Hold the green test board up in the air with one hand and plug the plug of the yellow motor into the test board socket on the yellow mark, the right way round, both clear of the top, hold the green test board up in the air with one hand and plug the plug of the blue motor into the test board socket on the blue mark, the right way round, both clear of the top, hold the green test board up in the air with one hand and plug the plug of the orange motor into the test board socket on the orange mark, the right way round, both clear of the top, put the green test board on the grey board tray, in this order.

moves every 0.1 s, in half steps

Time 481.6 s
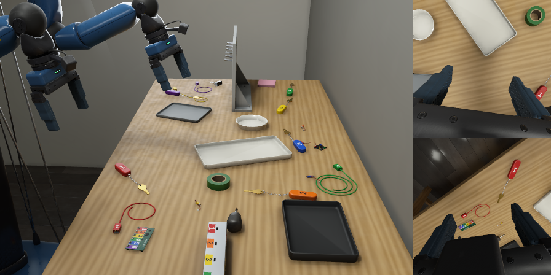C524 R418597491522597507542484589094e332566501 L477600565536593491449511414094e382570588

hold
B501497504
B503491513
B507482526
L498498496 B510473538
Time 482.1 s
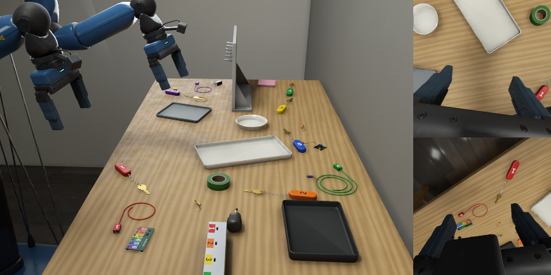C524 R421597491521597508537485592094e333566497 L475600569536593493454511412094e379570586

B513465550
B516460559
B519455566
B520452571
B521450574
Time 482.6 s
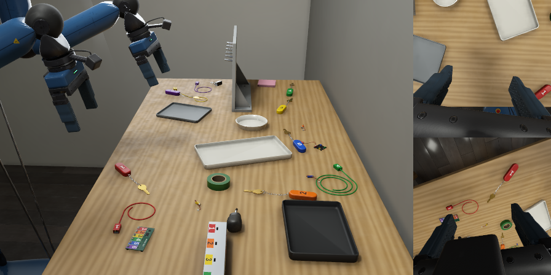C524 R428597490519597513514484598094e341566477 L462600579537593502477511403094e366570574

B521450574
B520452571
B518455567
B516459560
B514466551
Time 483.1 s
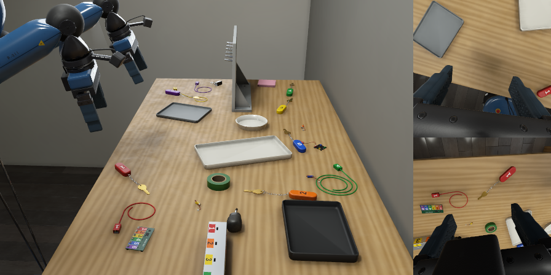C524 R437597491514597518487484598094e359566454 L446599586535593512504511401094e353570554

B511473540
B507481528
B503490515
hold
hold
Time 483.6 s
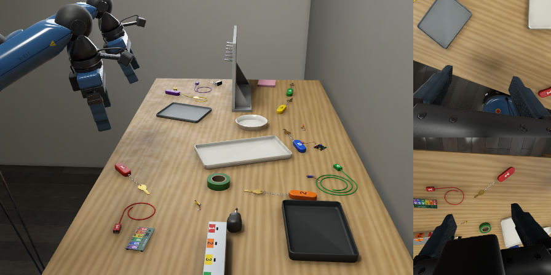C524 R439597493513597519482484597094e363566450 L442600587534593514510511401094e352570550

hold
hold
hold
hold
R501504498 L501502498
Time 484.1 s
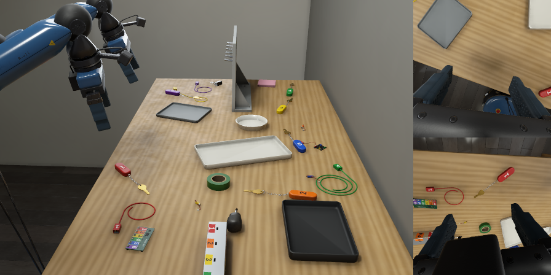C524 R439597493513597519482484597094e362566450 L442600587534593514510511401094e352570550

R499512502e500514500 L499512502e500514500
R498526503e500530500 L498528503e500530500
R499538502e500540500 L499540502e500540500
R500548500e498542499 L500550500e498542499
R501552498e497542498 L501552498e497542498
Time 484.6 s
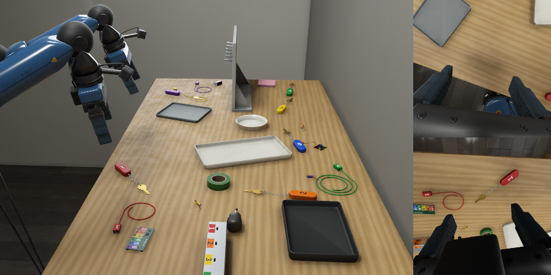C524 R438607493513597518482484597094e362574450 L442610588534593514510511401094e351577550

R500546497e498540499 L501544498e498540499
R498540499e500540500 L498538499e500540500
R499538502e500540500 L498536499e500540500
R499536502e502540501 L500536500e500540500
R500538500e500540500 L500538500e500540500
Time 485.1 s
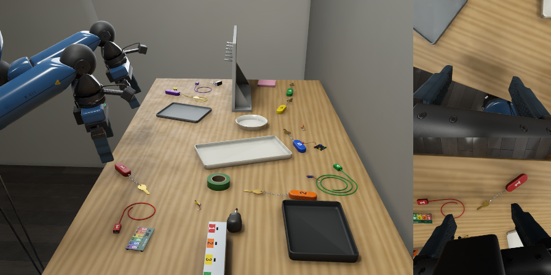C524 R438619493513597518482484597094e362586450 L442621587534593514510511401094e351589550

R501538498e500540500 L500540500e500540500
R501540498e500540500 L500540500e500540500
R500538500e500540500 L500536500e502540501
R499528502e503540502 L500528500e503540502
R499514502e503526502 L500514500e503528502
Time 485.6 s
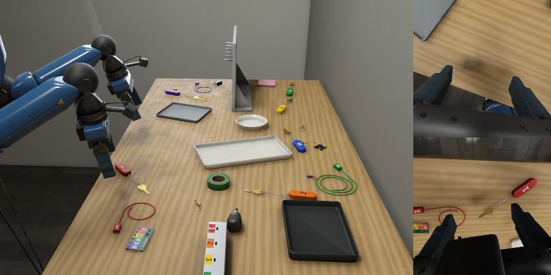C524 R438628493513597518482484597094e362597450 L442631587534593514510511401094e352600550

hold
hold
hold
hold
R500500497502508501460 L499502494497502500460
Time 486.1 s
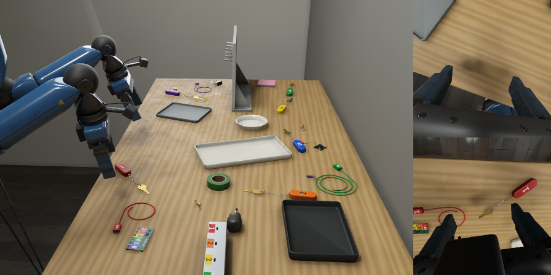C524 R438628493513597518483484597094e362598450 L442631587534593514509511401094e352601550

R502500494505518504460 L500500490496506502460
R503500492510532507460 L500498480494512501460
R504500491515546511500 L501498471490516500460
R507500487518558513500 L500498463486520502500
R506502485519566514471 L500496458486522502500
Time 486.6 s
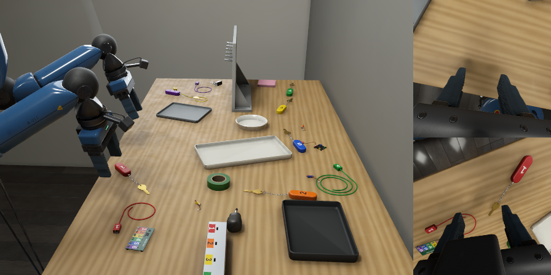C524 R440628490514596525525472593057e362598449 L442631580534594500495502400049e352601550

R507502483520568517500 L502496457484524501500
R509500484522568518500 L502496457484524501500
R508500486520568520500 L502496457486524499500
R506500485521568522500 L500496456484524498500
R506500485521566522500 L500496456482524497500
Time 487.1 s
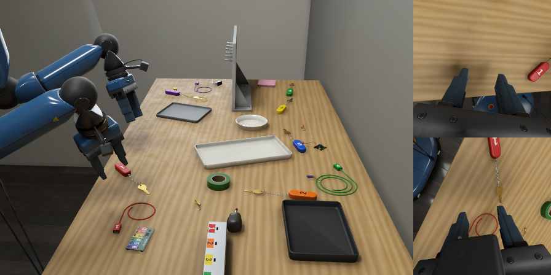C524 R442628486515593535580468550049e360599446 L443629568532592479472488405046e354601551

R506500485522566524500 L500496458484524498500
R506500485521566525500 L500494458484524498500
R508500486522564528500 L502494457484522496500
R509500484522564528500 L500494456484522496500
R507498483522564531500 L499494457484522496500
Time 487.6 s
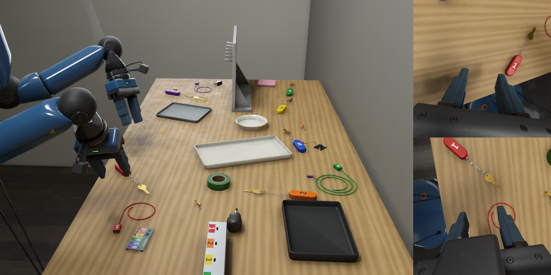C524 R444629481516588545598492481049e359599443 L443628554528586457450475417046e356601551

R506498485522564531500 L500494458483522493500
R508500486522562531500 L500494456483522493500
R506500485523562534500 L499494457483522493500
R506498485523560536500 L500494458481522492500
R507500483523560536500 L500494458481520492500
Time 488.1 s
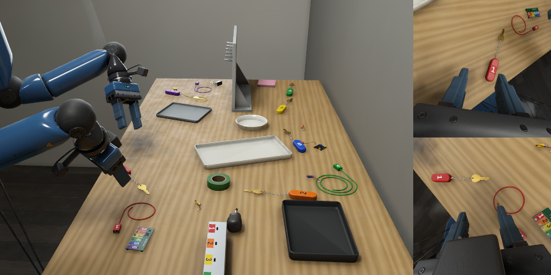C524 R446628477516583553572527436049e359599442 L443627544524576440433468433046e357600551

R509500484523560536500 L500492458483520490500
R506500485524558539500 L500492458483520490500
R506498485522556541500 L500492458483520490500
R508498486522556541500 L500492458483518490500
R508498486524556542500 L499492460481518489500
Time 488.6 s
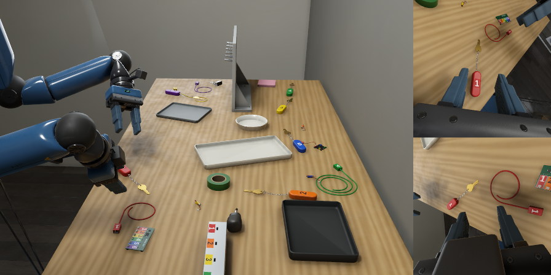C524 R448628473517577561512560421049e360599440 L444625532518563424419466452046e358600552

R507500483523554544500 L498492459481518489500
R507500483523554544500 L498492459482518487500
R506498485524554545500 L499492460481516486500
R506498485525552548500 L499490460479516488500
R507498483524550549500 L499490460481516486500
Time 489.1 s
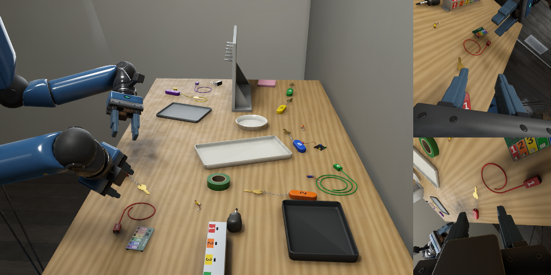C524 R450628469517570569447566446049e361599438 L444622521511546412409470473046e360600551

R507500483524550549500 L499492460481514486500
R506500485524548549500 L499492460481514486500
R506498485523546551500 L501490461481514486500
R506498485524546552500 L499490460481512486500
R507500483524546552500 L498492462479512485500
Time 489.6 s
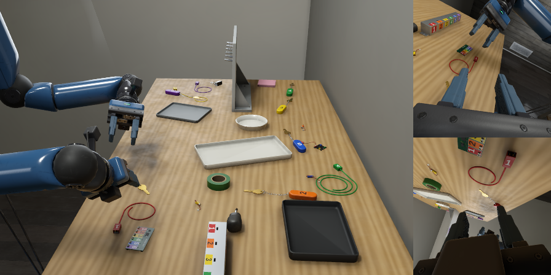C524 R452628464518563576407535493049e364598436 L444620509504528404403480490046e362600551

R510500480523540551500 L498492462479512485500
R513500472520536544500 L500490463479510485500
R516506460514528535500 L500490463479510485500
R519510450510518524500 L500490463479510485500
R523510445506510512500 L500492466481508486500
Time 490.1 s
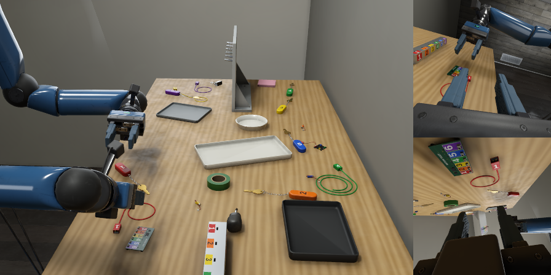C524 R457629454518557580402501521049e369596431 L444617499497508400400494503046e367599550

R520512448502504504500 L500494473484506488500
R516510460 L498496482489504492500
R511506474 L499496487494502495500
R504502488 L499496494497502498500
hold
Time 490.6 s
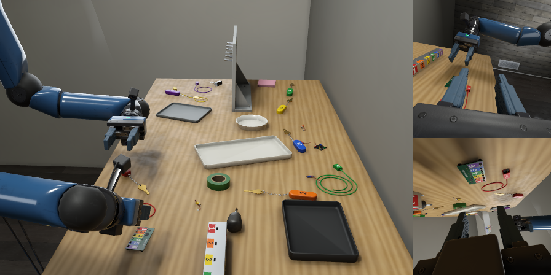C524 R460631446518557580402500522049e375593427 L444617495494500400400500506046e370598549

hold
hold
hold
hold
R501506506
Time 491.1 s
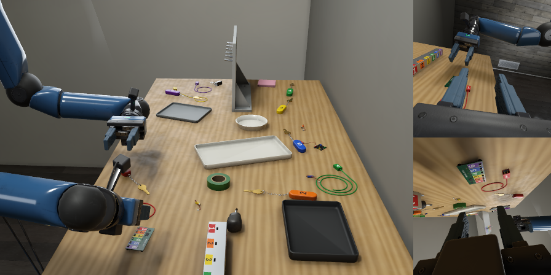C524 R460632446518557580403500522049e375593427 L444617495494500400400500506046e370598549

R503514510
R506526516500498500500
R508536523
R509542529500498500500
R509544529
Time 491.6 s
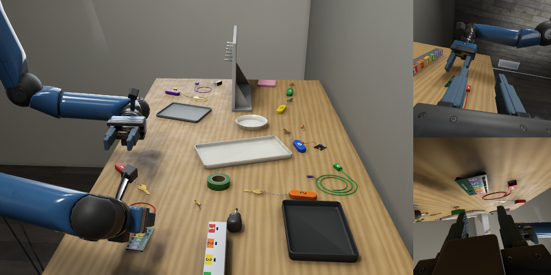C524 R462641452517557580402500521049e377593428 L444617495494500400400500506046e370598549

R508540523
R506532516
R503524512
R501516508
R500510503
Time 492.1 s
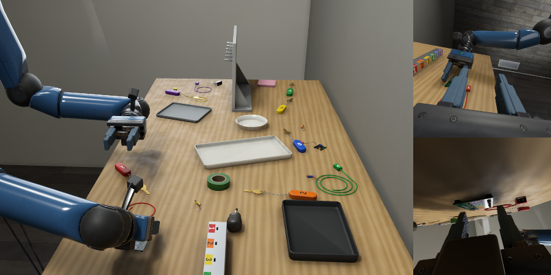C524 R463648456517557580402500521049e380592429 L444617495494500400400500506046e370598549

R502504501
R500502500
R500500500500498500500
hold
hold
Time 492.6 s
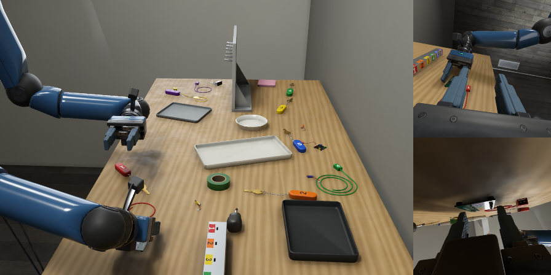C524 R464649456516557580402500520049e380591429 L444617495494500400400500506046e370598549

hold
hold
R499500502
hold
R499498502
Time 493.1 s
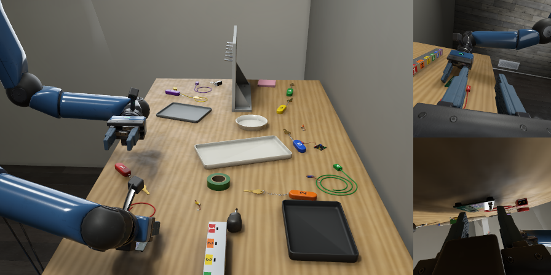C524 R463649456516557580402500520049e380591429 L444617495494500400400500506046e370598549

hold
hold
hold
R500502500
R500502500500500500470
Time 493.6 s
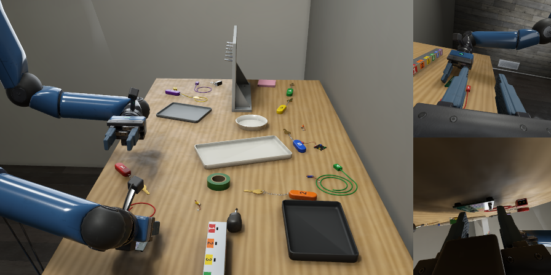C524 R463649456516557580402500520049e380591429 L444617495494500400400500506046e370598549

hold
hold
hold
hold
hold
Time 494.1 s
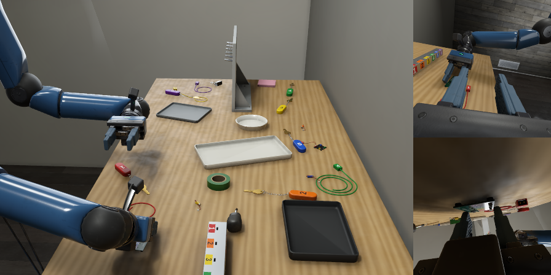C524 R463649456516557580402500520039e380591429 L444617495494500400400500506046e370598549

hold
hold
R498492499
R498482496
R496466495
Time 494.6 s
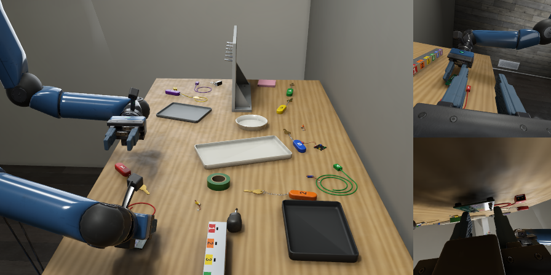C524 R463646456516557580402500520039e379592429 L444617495494500400400500506046e370598549

R496446495
R491430506
R485420524500496500500
R477420550502494501500
R469426571503492500500
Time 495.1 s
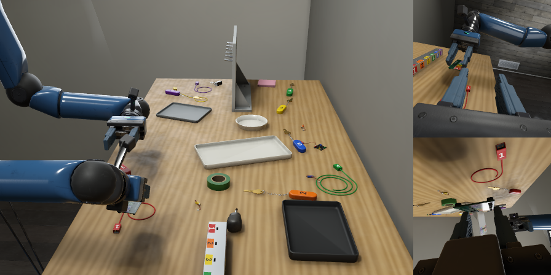C524 R459626463514558581402500518039e373595432 L444617495494500400400500506046e370598549

R463430589503490500500
R462432598503490500500
R462438601504492501500
R464442602504492501500
R469448601503492500500
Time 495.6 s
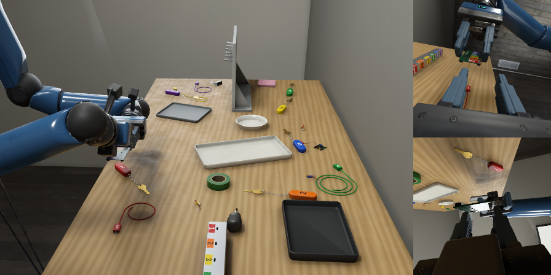C524 R448609490508556582400500510039e367597440 L444617495494500400400500506046e370598549

R474460597503492500500
R481478588
R491494575
R497508555500498500500
R500516537
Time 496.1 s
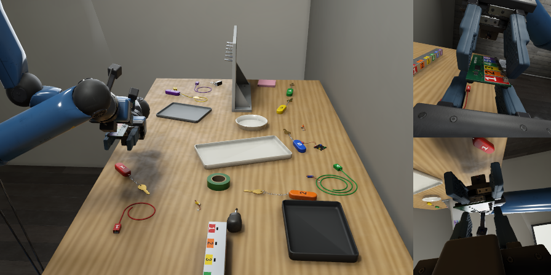C524 R445606510505556583400500506039e367597445 L444617495494500400400500506046e370598549

R502514524
R502510514
R500504507
R499500502
hold
